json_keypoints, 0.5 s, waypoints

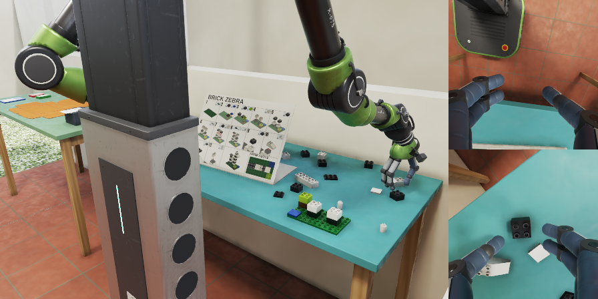R 643 -294 59, -1 1 -100, -89 46 1, 49, tips 0 -33 145, 12 33 147, -12 33 147. L 132 270 137, -1 0 -100, -8 100 0, 50, tips 0 34 145, 12 -33 146, -12 -33 146. Base. Camera -503 -606 581, 68 64 -35, 68 -73 -2
{"right": {"points": [644.5, -294.9, 179.2, 674.0, -310.3, 58.8, 612.8, -278.2, 59.5], "thumb": [0.0, -33.3, 145.1], "index": [11.5, 32.7, 146.9], "middle": [-11.5, 33.1, 146.7]}, "left": {"points": [133.1, 269.6, 257.3, 129.6, 304.5, 137.3, 134.9, 235.2, 137.2], "thumb": [0.0, 33.9, 145.3], "index": [11.5, -32.7, 146.4], "middle": [-11.5, -32.7, 146.4]}, "base": [0.0, 0.0, 0.000]}

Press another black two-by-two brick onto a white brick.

{"right": {"points": [646.3, -295.9, 173.7, 676.7, -312.2, 53.6, 615.4, -279.2, 53.8], "thumb": [0.0, -33.6, 144.9], "index": [11.5, 33.8, 146.9], "middle": [-11.5, 33.2, 146.6]}, "left": {"points": [132.4, 269.8, 257.2, 128.9, 304.8, 137.3, 134.3, 235.3, 137.1], "thumb": [0.0, 34.2, 145.4], "index": [11.5, -32.6, 146.5], "middle": [-11.5, -32.6, 146.5]}}
